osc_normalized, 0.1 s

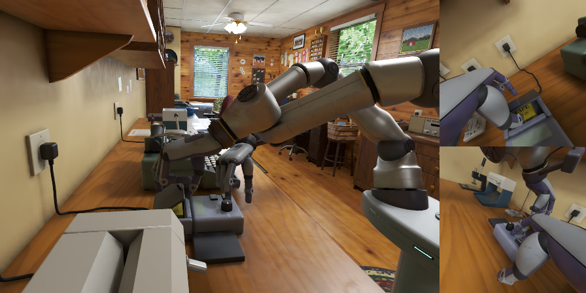R 613 12 40, 1 39 -92, 71 64 28, 52, tips 17 1 137, 27 102 138, 6 37 98, -11 31 88. L 764 68 87, 22 -10 -97, -98 -7 -21, 22, tips 16 -20 137, 25 -82 138, 6 -36 98, -11 -30 88. Camera 729 601 314, -11 -97 -23, -99 11 4

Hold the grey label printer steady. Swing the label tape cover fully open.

[0.000, 0.000, 0.000, 0.000, 0.000, 0.000, 0.29, 0.000, 0.000, 0.000, 0.000, 0.000, 0.000, 0.000, 0.000, 0.000, 0.000, 0.000, 0.000, 0.036, 0.001, 0.035, -0.003, -0.032, -0.002, 0.59, 0.000, 0.000, 0.000, 0.000, 0.000, 0.000, 0.000, 0.000, 0.000, 0.000, 0.000, 0.000]
